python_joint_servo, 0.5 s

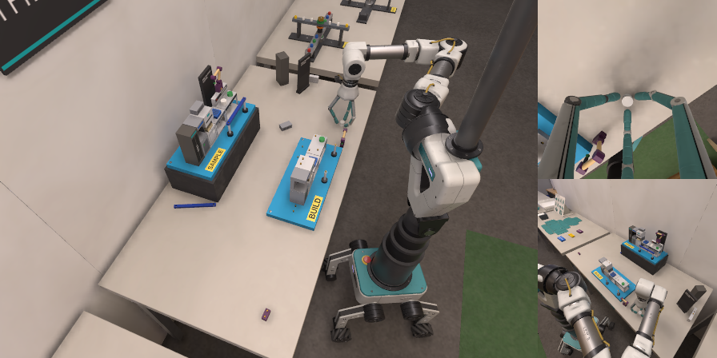R joints 100 130 -96 127 -94 89 2, 183 -509 21, 0 0 -100, -100 10 0, 32, tips 0 -22 199, 19 12 199, -20 12 200. Torso joints 276. Base. Camera 523 585 1084, 0 -60 -80, -100 5 -3
arm.servo_j([1.748, 2.277, -1.684, 2.210, -1.647, 1.554, 0.034])
arm.gripper.move(0.032)
arm.move_thumb(0.000, -0.022, 0.199)
arm.move_index(0.019, 0.012, 0.199)
arm.move_middle(-0.020, 0.012, 0.200)
torso.move(0.276)
base.move(0.000, 0.000, 0.000)

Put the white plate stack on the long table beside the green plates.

arm.servo_j([1.762, 2.280, -1.706, 2.209, -1.661, 1.549, 0.032])
arm.gripper.move(0.025)
arm.move_thumb(0.000, -0.018, 0.199)
arm.move_index(0.015, 0.009, 0.199)
arm.move_middle(-0.016, 0.009, 0.200)
